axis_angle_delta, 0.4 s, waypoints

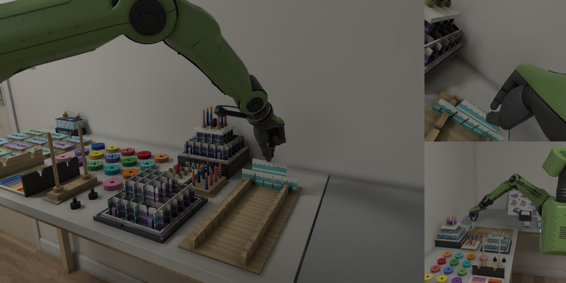R 589 -581 99, 12 -16 -98, 98 -12 14, 0, tips 15 36 125, 16 58 125, 6 43 74, -10 40 65. Base. Camera -161 -729 367, 88 37 -29, 39 -92 0

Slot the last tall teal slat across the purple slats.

position: 0.1 0.1 -2.4; rotation: -0.61 0.53 -0.59 2.9; thumb: 0.0 0.1 0.0; index: 0.0 0.1 0.0; middle: 0.0 0.0 0.0; ring: 0.0 0.0 0.0
base: 0.0 0.0 0.0
